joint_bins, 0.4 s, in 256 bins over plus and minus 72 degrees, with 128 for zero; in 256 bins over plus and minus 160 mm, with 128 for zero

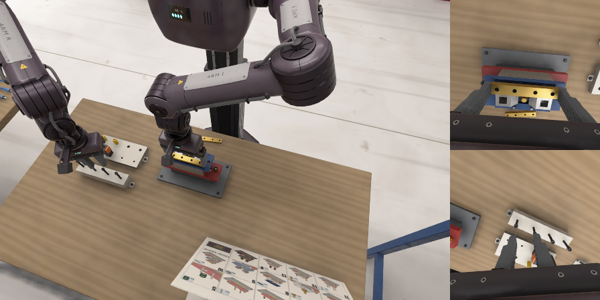R joints 107 35 -127 96 -62 11 -62, 502 -202 172, 0 0 -100, 51 -86 0, 26. L joints 97 18 -115 107 -67 -1 -2, 397 40 151, 0 0 -100, 1 -100 0, 103. Torso joints 872. Base. Camera 709 287 857, -46 -18 -87, -31 95 -3

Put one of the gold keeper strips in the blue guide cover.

128 128 128 128 128 128 128 60 126 127 127 127 129 126 127 217 128 128 128 128
